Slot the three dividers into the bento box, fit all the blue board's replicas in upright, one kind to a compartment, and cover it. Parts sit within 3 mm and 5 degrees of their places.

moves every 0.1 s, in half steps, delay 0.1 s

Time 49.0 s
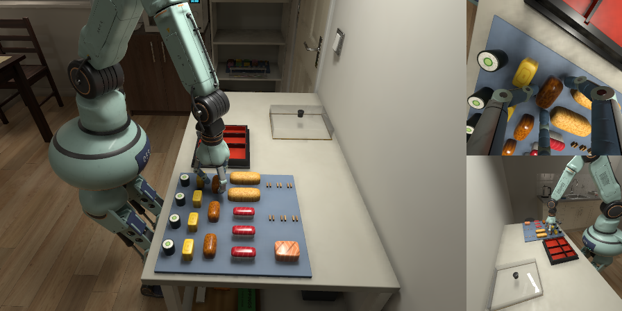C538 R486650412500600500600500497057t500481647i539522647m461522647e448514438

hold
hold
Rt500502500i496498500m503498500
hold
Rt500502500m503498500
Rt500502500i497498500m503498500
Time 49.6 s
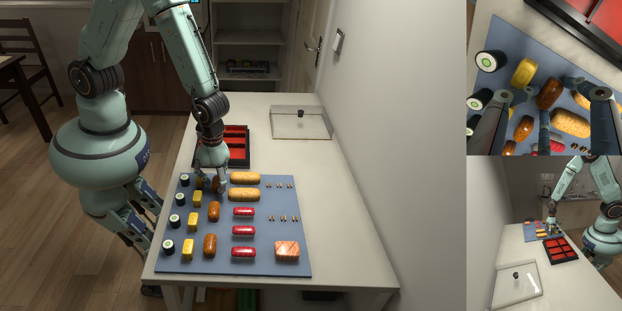C538 R486651412500600500600500497052t500482647i536521647m463521647e448515438

Rt500503500i497498500m503498500
Ri497498500m503498500
Rt500502500i496498500m504499500
Rt500503499i496498499
Rt500504499i496498499
hold
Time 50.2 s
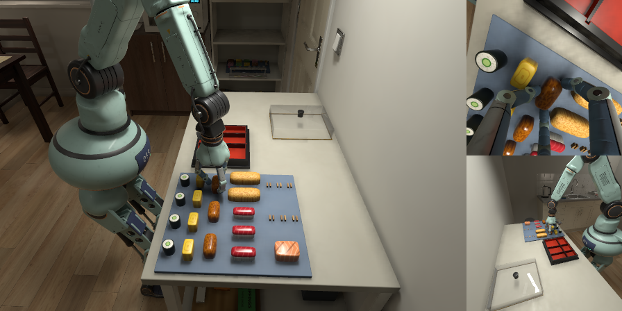C538 R486651412500600500600500497047t500485647i534519647m465520647e448515438

Ri495498499
hold
R500498500
R500486500
R500472500
R501462502
R502458506
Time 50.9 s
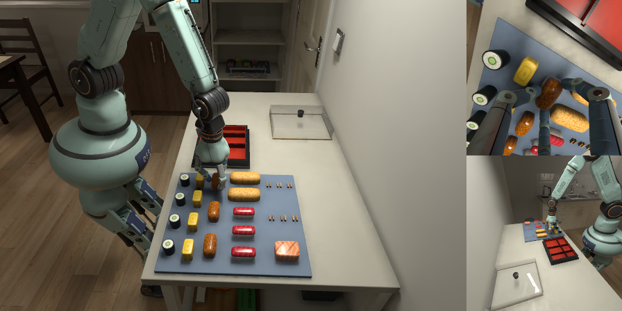C538 R486647412500600500600500497046t500486647i534520647m465520647e446513439

R505462517
R510474528
R515486541
R517496554
R521500569500502500500
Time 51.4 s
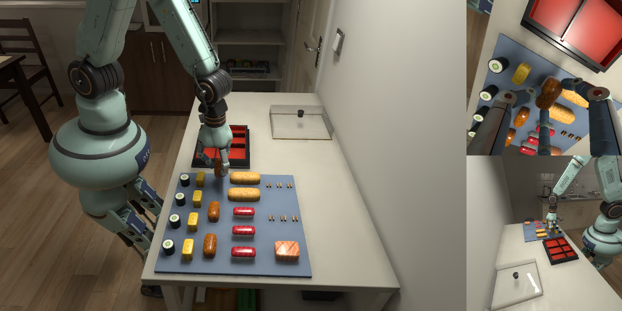C538 R488640419500600500600500497046t500486647i534520647m465520647e441509445

R527500584
R532500597
R534500603
R534500603
R534500601500502500500
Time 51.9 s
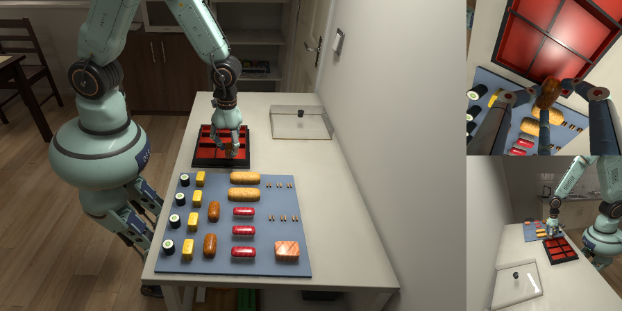C538 R497640444500600499600500496046t500486647i534520647m465520647e444508454

R528500590
R526500580
R522500565
R518502551
R512506536
